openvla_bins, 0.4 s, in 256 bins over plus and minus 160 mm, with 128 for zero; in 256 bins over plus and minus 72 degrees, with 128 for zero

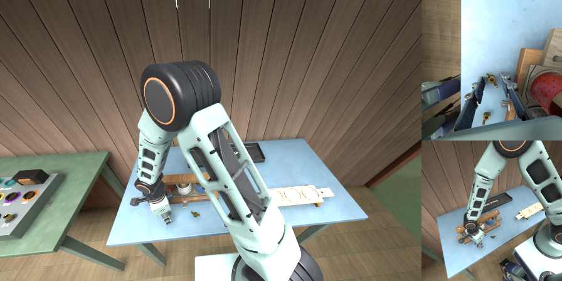R -196 333 666, 0 74 67, -46 -60 66, 41. Base. Camera 717, 0 -74 -67

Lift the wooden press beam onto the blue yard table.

128 116 117 128 128 128 76 128 128 128
